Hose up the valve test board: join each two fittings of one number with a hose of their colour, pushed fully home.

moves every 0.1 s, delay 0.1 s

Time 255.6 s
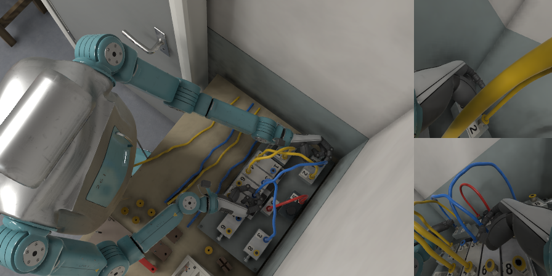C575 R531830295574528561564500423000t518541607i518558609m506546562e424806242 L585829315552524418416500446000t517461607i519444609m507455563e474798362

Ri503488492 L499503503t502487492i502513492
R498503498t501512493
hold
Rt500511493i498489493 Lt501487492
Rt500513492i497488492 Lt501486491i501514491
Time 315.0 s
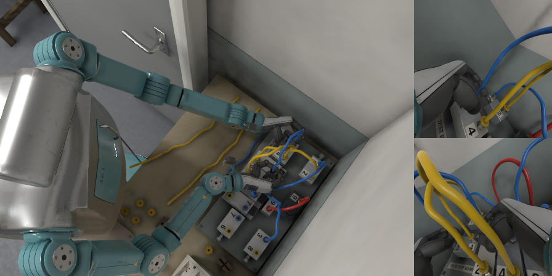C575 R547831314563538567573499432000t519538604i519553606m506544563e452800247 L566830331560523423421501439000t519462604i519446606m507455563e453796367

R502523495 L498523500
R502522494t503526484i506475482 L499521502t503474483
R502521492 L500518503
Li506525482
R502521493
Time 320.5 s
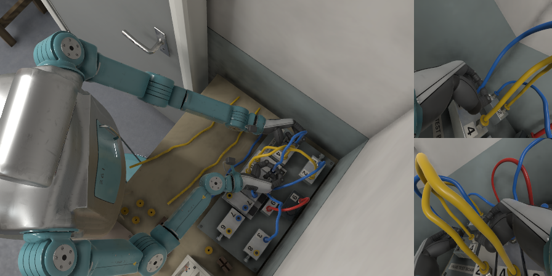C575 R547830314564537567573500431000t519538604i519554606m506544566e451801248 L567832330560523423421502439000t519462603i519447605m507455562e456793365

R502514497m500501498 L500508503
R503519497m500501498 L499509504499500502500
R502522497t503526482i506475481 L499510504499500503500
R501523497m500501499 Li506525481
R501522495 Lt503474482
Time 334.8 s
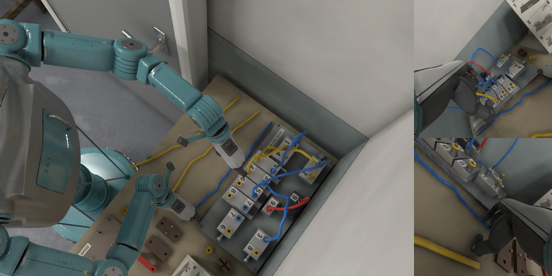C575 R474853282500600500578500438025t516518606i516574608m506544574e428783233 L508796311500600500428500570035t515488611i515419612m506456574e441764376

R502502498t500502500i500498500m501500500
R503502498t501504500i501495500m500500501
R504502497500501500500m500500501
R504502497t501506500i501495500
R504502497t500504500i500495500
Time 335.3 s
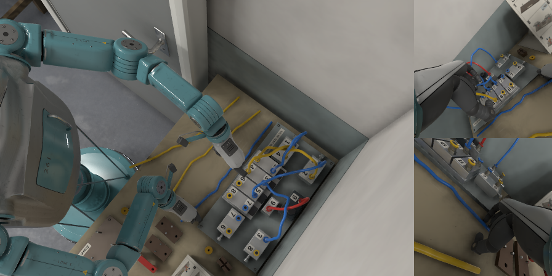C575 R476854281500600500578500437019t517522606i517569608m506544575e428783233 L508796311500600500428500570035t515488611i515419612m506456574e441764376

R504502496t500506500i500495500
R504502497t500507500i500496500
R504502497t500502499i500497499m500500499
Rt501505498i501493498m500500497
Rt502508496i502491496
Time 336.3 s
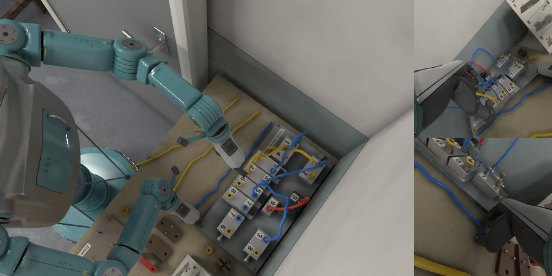C575 R478855279500600500578500437000t518536604i519555606m507544569e428783233 L508796311500600500428500570035t515488611i516419612m506456574e441764376

Rt501508497m500500497
Rt501509496i502491496m500500497
Rm500500497
hold
Rm500501498
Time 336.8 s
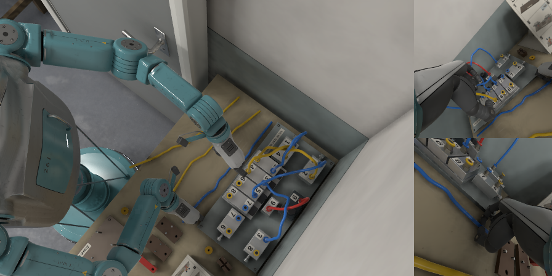C575 R478855279500600500577500437000t519536605i523554607m507544565e428783233 L508796310500600500428500570035t515488611i515419612m506456574e441764376

hold
Rt500513494i498489494
R500500500t502521487i500482487m500500501
R499498500t503527481i502476480
R499492499t504527480i505475479m499500500e504494497
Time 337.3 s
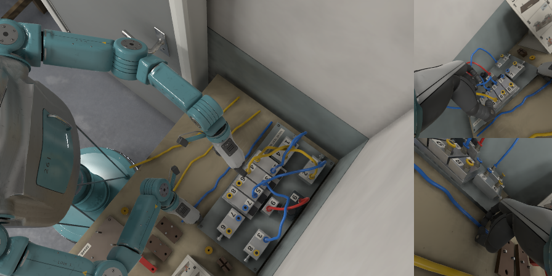C575 R478855279500600500578500437000t518537605i519554607m507545564e428783233 L508797311500600500428500570035t515488611i515419612m506456574e441764376

R499486499t504528479 L500502500
R497482497t505528478i507474477 L497512502
R492481495t505529477i507473476m500500499 L494525505e495512509
R484478489 L492537507
R476477484 L490544508500501500500
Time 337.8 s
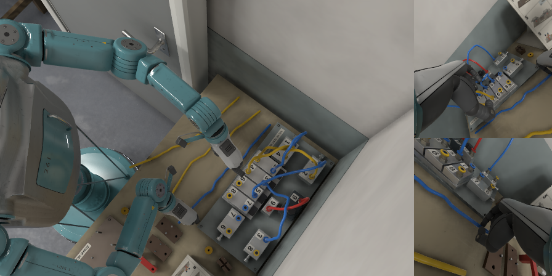C575 R475846278500600500578500437000t517537606i519554609m506545563e429779229 L507803312500600500428500570035t515488611i516419612m506456574e440767377

R468479478 L489547509
R462482474e485491466 L490546509
R458486471e482491465 L491542508
R457489470e478492466 L491538507500501500500
R456493470e475493468 L492535507
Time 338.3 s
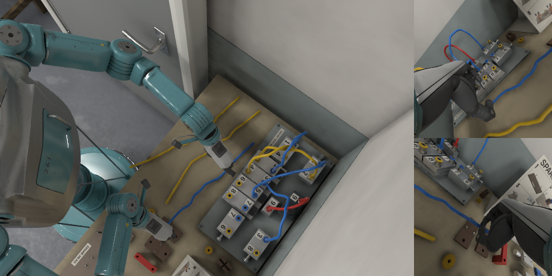C575 R456837265501600500578500437000t517538607i519554609m506545563e422775213 L502827316500600500429500570035t515488611i515419612m506456574e433779382

R457495471e473493470 L493531506
R460497473e474493473 L494527505
R464498476e475492476 L495523504
R470500480e478492481 L496518503
R477500484 L497514503
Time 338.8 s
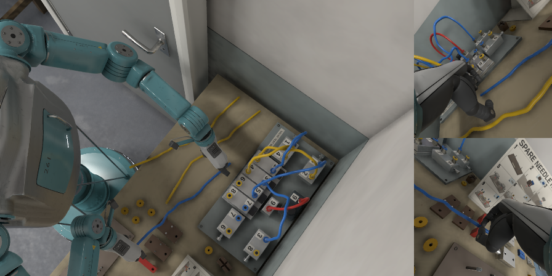C575 R435834251500600500578500437000t517538607i519554609m506545563e408771197 L498842319500600500429500571035t515488611i515419612m506456574e428785383

R487500491 L498508502
L499503500
hold
hold
hold
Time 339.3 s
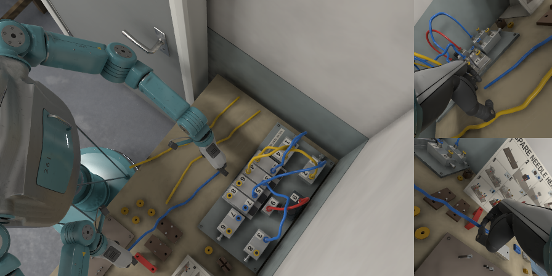C575 R431834248500600500578500437000t517538607i519554609m506545563e403769193 L498844320500600500429500571035t515488611i516419612m506456574e427786383

hold
hold
L501499500
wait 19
L500504489500503500500t501496496i501504496
L500509479500505500500t501491496i501509496
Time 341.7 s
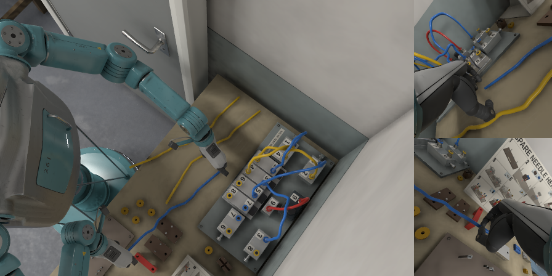C575 R431834248500600500578500437000t517538607i519554609m506545563e403769193 L498844320500600500429500571035t515488611i516419612m506456574e427786383

L500513479500506500500t500498500i500501500
L500515485500506500500t500496499i500503499m500500499
L500515492t500498499i500505499m500500501
L500513497t501495498i501504498
L500511500t501497499i501504499m500500501
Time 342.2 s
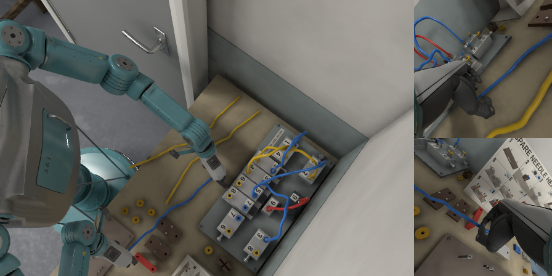C575 R431834248500600500578500437000t517538607i519554609m506545563e403769193 L498851311500600500436500577025t516481608i516426609m506456573e429785373

L500508500t500499498i501505498m500500498
L500504499t500501500i500502500m500500499
L501502499t500496500i500505500m500500501
L501502499t501497500i500500501m500500501
L501502499t500497499i500504499m500500499
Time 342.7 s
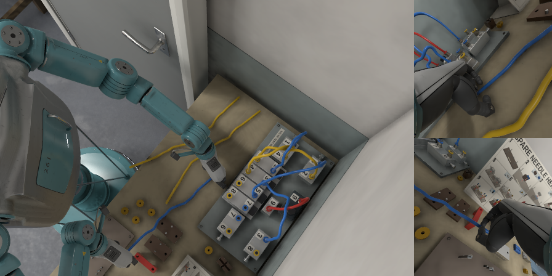C575 R431834248500600500578500437000t517538607i519554609m506545563e403769193 L498854311500600500436500577019t517478607i517432608m506457574e428786370

L501502499t500494498i501507498m500500497
L502502499t501490497i502510496m500500497
L501502499t501490497i502509496m500500497
L501501499t501492498i501507498m500500497
Lt501495499i501505500m500500497
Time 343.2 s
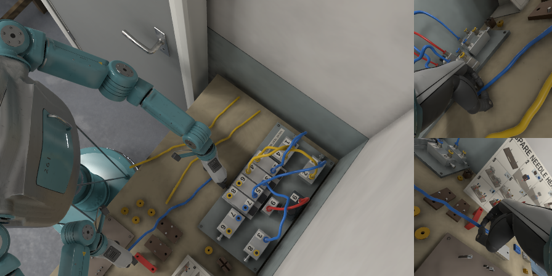C575 R431834248500600500578500437000t517538607i519554609m506545563e403769193 L499855310500600500436500577003t517467604i519442604m506457571e429785368

L501500499t500496499i500504500m500500497
Lt501495499i501506499m500500497
Lt501493498i501507498m500500497
Lt501492498i501507498m500500497
Li501508497
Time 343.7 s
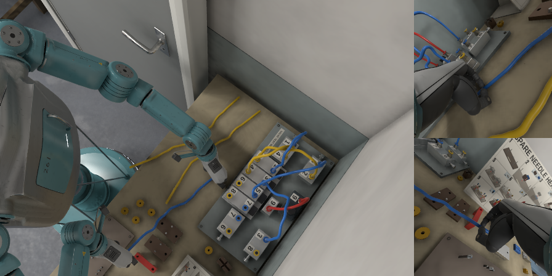C575 R431834248500600500578500437000t517538607i519554609m506545563e403769193 L499855310500600500436500577000t518464604i520445605m506457566e429785368

Lt501491497m500499498
Li501509496
Lt501490496m500499499
hold
hold
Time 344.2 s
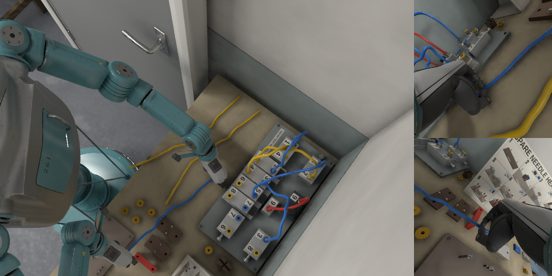C575 R431834248500600500578500437000t517538607i519554609m506545563e403769193 L499855310500600500436500577000t518464605i519446607m506456563e429784368

hold
hold
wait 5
L499501501t501487494i502512493
L499498501t503478487i504519486m500500501
L500493501t504473480i506524479
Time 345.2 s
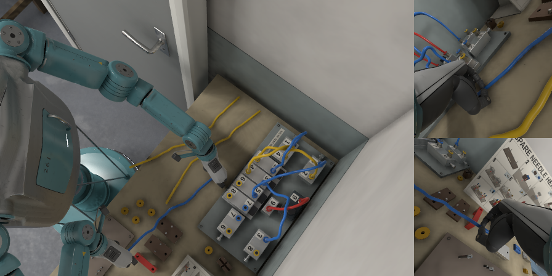C575 R431834248500600500578500437000t517538607i519554609m506545563e403769193 L499854310500600500436500577000t518463605i520446607m506455563e429785368

R501499500 L499486500t504472479i505525478
R505495500502500499500 L496480501501499497500i506526478m500500499
R510490500505501497500 L491479504503496494500
R515489500510503494500 L486482505504492491500t505472478i507527477
R518490500514504492500 L484486506505489488500t505472477i507527476
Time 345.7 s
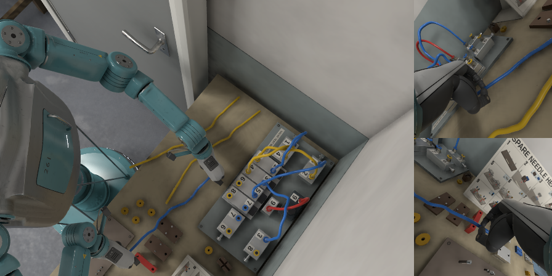C575 R434832248503600505577501436000t517538607i519554609m506545563e402767192 L497846311506600503433502574000t518461606i519446608m506455563e428786376

R521491500515504491500 L482487507506487487500
R523491501515503491500 L481487507506486488500
R526491503516503492500 L480488509505484489500e483515507
R528490504516502492500 L479488510504483490500
R530489505516502493500 L478488512502482491500
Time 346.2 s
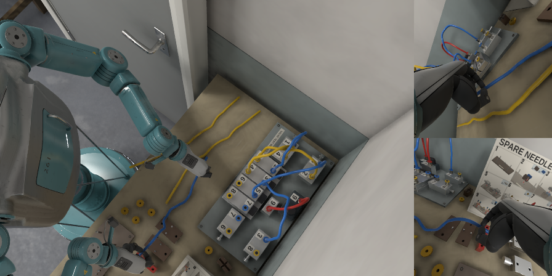C575 R447826250519593532573508432000t517538607i519554609m506545563e396760186 L487839316525596516418512556000t517461606i519445609m506455563e419795384

R530490507516501493500 L478488512501482493500
R531490509515501493500 L478488513499481495500
R532490510514500494500 L479489514498481496500
R532489512514499494500e509498503 L479490515496481496500
R531489514513499494500 L480490515494482497500
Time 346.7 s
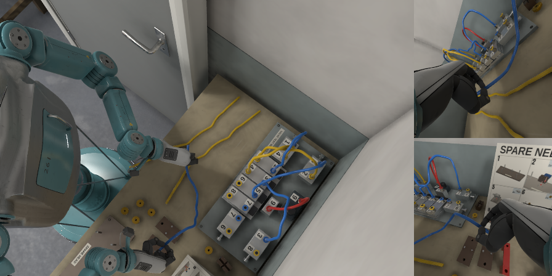C575 R464820255529578555574518435000t517538607i519554609m506545563e395758185 L476833324528593524406522525000t517461606i519445609m506455563e409802384

R530489515512498495500 L481490515492483497500i507528475
R529489516511497495500 L482490516491483497500
R527490517510497495500 L483491516489484497500
R525490519509497495500 L484492515488485497500e483506506
R524490520508497496500 L485492515488486496500e483505507
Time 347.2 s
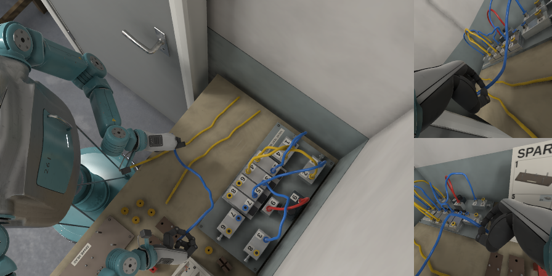C575 R479814264533562571579524443000t517538607i519554609m506545563e401759188 L466828332527595515405529491000t517461606i519445609m506455563e399807386

R523489520507496496500 L486492515487486496500e482505508
R520490521506496496500 L488493515486487495500
R519490522505496496500 L489493515486487495500
R518490523505496496500 L490493515486488494500
R516490524504496495500 L491494514486489493500
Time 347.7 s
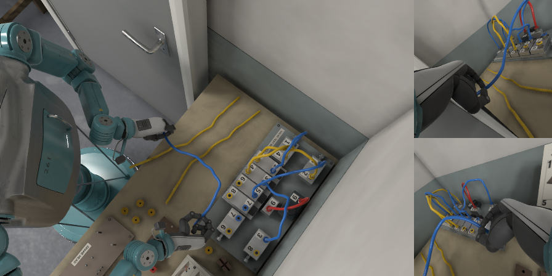C575 R490808276531551580584524452000t517538607i519554609m506545563e409763194 L459823339533594498413530460000t517461606i519445609m506455563e389810390

R514490525504496495500 L492495513486489493500
R513490526503496496500e516503514 L493494513486489492500
R512490526503496496500e516502515 L495494513486489492500
R510490528503496496500 L496495513486490491500
R508490529502496496500 L496496512486490490500
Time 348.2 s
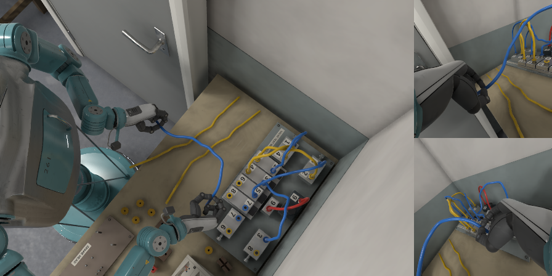C575 R498803290529543585589520460000t517538607i519554609m506545563e417766201 L456820345548586482428527437000t517461606i519445609m506455563e377811395

R507490530501496495500 L497496512486490490500e482498509
R507490531501496495500 L499496512487490490500e485498508
R505489532502496496500 L500496512487490489500
R503489533501496496500 L501496511487490489500
R501488535500496495500e514503522 L502496511488490488500
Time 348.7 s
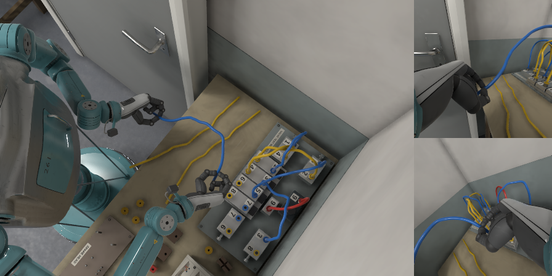C575 R501797306525539589594514467000t517538607i519554609m506545563e425769211 L456817351567569473446521419000t517461606i519445609m506455563e368810399

R500489538500496495500e514503524 L504497511488490488500
R498489539501496495500e513504526 L506497511488490488500
R496488541500497495500 L508497510489490488500
R494488542500497496500 L509496509490490487500
R493489539500497496500 L510497508491492489500
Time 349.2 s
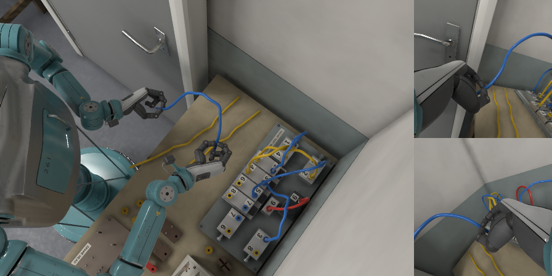C575 R499790329522537590597505475000t517538607i519554609m506545563e433772227 L460814358586544475467511406000t517461606i519445609m506455563e362810397

R493491532500498497500e508501523 L509498507493494491500
R495495518500499498500 L505498504496496495500
R499498506
hold
L500500500
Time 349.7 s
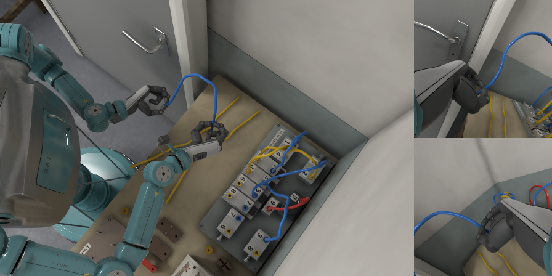C575 R498788338521536591597501477000t517538607i519554609m506545563e435772234 L463813360591535478474507404000t517461606i519445609m506455563e362811395

hold
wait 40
B501500499
B505498492
B512495478
B520491461
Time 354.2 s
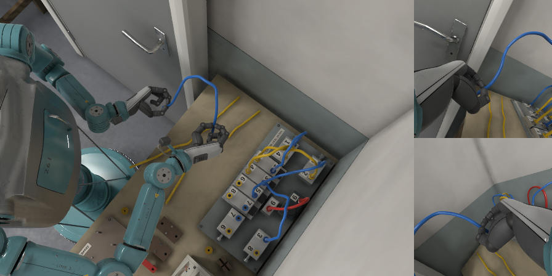C575 R500787333524536590596501474000t517538607i519554609m506545563e435772231 L466813356590535475471507405000t517461606i519445609m506455563e367811394

B528487447
B533484438
B535483434
B534483435
B530485441
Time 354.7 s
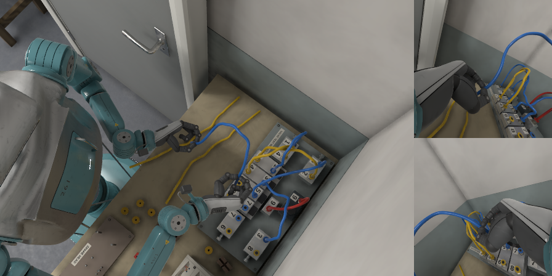C575 R517788295542536583589502454000t517538607i519554609m506545563e432772211 L488813324583535457452507412000t517461606i519445609m506455563e395811384

B525488452
B518492466
B509496483
hold
hold
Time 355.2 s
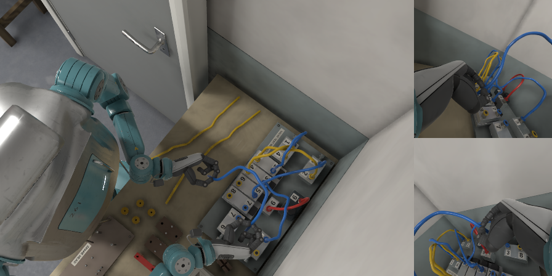C575 R523788268553536577582502443000t517538607i519554609m506545563e427772194 L499813301577535446441507420000t517461606i519445609m506455563e417811371

hold
hold
hold
hold
hold
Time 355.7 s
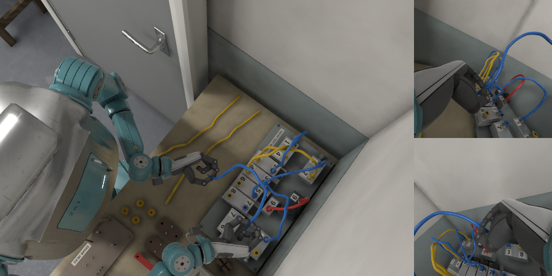C575 R523788269553536577582501443000t517538607i519554609m506545563e427772195 L498813302577535447441507420000t517461606i519445609m506455563e417811371

hold
hold
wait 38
R499504496 L509504493
R499508491501500499500 L520508485499499500500
R499510486501501499500 L530511477498499500500
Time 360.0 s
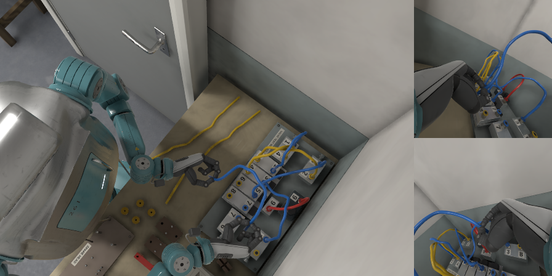C575 R522789267553535577582501443000t517538607i519554609m506545563e425773194 L502815299577535447441506419000t517461606i519445609m506455563e419812368

R498511484501501498500 L536512472497499500500e525504467
R497511483502501498500 L540512471497498501500e529502463
R497512483502501498500 L540512470497498501500e529499462
R498513484502501498500 L535513473497498501500e525496465
R499514488502501498500 L529514478497498500500e520495471
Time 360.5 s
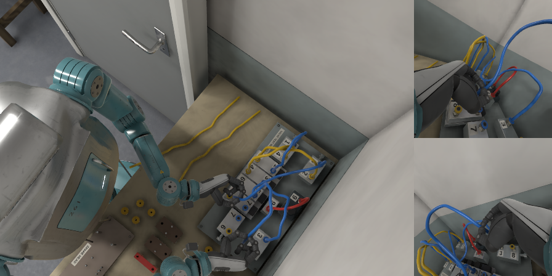C575 R521795259555532577581500442000t517538607i519554609m506545563e420777191 L520820285579532447444502417000t517461606i519445609m506455563e430813352

R499515492 L520515486
R499515495 L512516492
R500510498 L505512497500500501500
hold
hold
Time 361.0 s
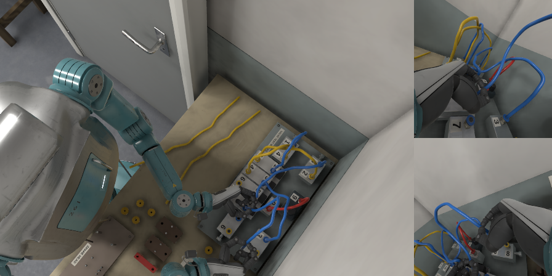C575 R521801256556530577581500441000t517538607i519554609m506545563e416783192 L528827279580531448445500416000t517461606i519445609m506455563e437811343

hold
hold
hold
hold
hold
hold
hold
hold
hold
L501501500
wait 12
L500503500
L500507500
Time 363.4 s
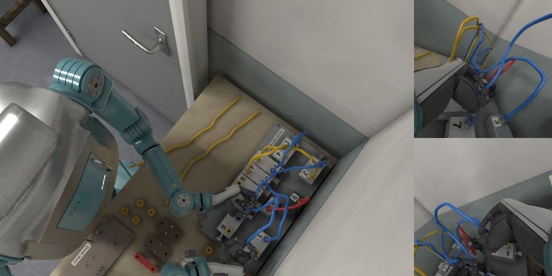C575 R521801256556530577581500441000t517538607i519554609m506545563e416783192 L528827279579532448445500416000t517461606i519445609m506455563e437811343

L500508500
L500507500
L501505500
L501504499
L501503499
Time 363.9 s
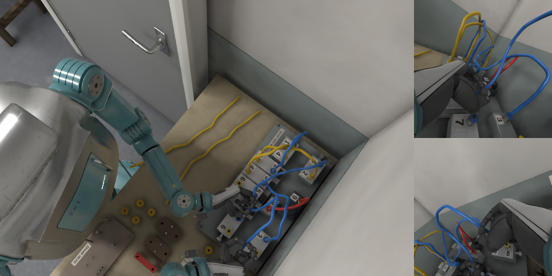C575 R521801256556530577581500441000t517538607i519554609m506545563e416783192 L528830280579532448445500416000t517461606i519445609m506455563e437811342

L501504499
hold
L501503500
hold
hold
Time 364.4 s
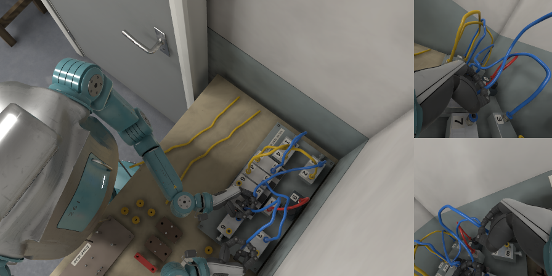C575 R521801256556530577581500441000t517538607i519554609m506545563e416783192 L528830279580531448445500416000t517461606i519445609m506455563e437811342

hold
hold
L499502501t505473478i507527476
L496502503t504476482i506525480
L494501505t504479485i505522484m500499499
L491500506t503483488i504519487
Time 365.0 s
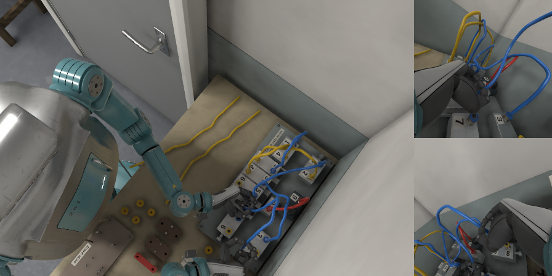C575 R521801256556530577581500441000t517538607i519554609m506545563e416783192 L527830280579531448445500416000t517461607i519446609m506455563e436811342

L488501507t503484490i504517489
L488502507t502485490i503516489
L492502506t502486491i503515490m500500501
L495503504i503514490
Lt501486492
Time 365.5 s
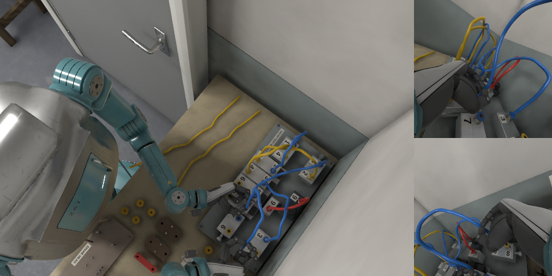C575 R521801256556530577581500441000t517538607i519554609m506545563e416783192 L524829282579531448445500416000t518462607i519446610m506454562e433812346

Lt501487492
Li502513491
hold
Li502514491
L499504501t502478485i503521483m500501501
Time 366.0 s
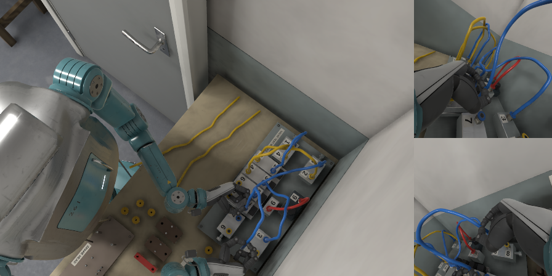C575 R521801256556530577581500441000t517538607i519554609m506545563e416783192 L523830282579531448445500416000t518463607i520446610m506454563e433812346

L499506501t504470476i505528473
L499508501t504470475i506528472
L499508501
Lm500500499
L498507502
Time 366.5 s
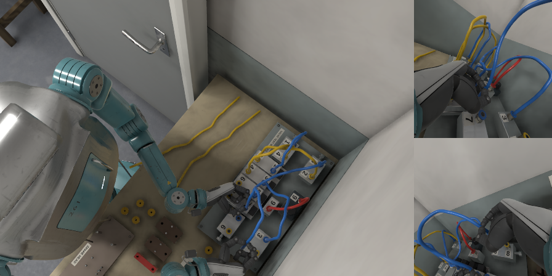C575 R521801256556530577581500441000t517538607i519554609m506545563e416783192 L523831282580530448445500416000t518462607i519446610m506455563e433812345

hold
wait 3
L500504501
L501502500t505470475
Lt503477482i504522480m500500503
Lt501492494i501507492m500501506
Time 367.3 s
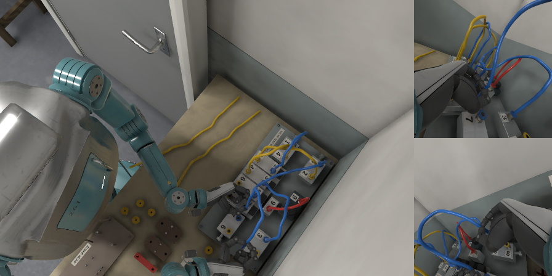C575 R521801256556530577581500441000t517538607i519554609m506545563e416783192 L524831282579531448445500416000t518462607i519445610m506455563e433812345

Lt500504500i499494497m500499508
Lt500506501i499492498m500501505
Lt499507501i499493499m500500502
Lt499504500i499496501m500500502
Lt500501499i500500501m500500502
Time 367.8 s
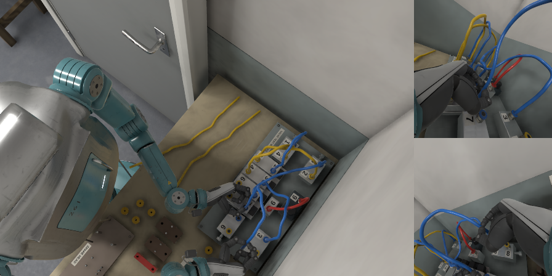C575 R521801256556530577581500441000t517538607i519554609m506545563e416783192 L524831282579532448445500416005t518467608i518439607m506456570e433812345

L501499500m500500502
L503496499i500501500m500500502
L505493498m500500502
L504495498
hold
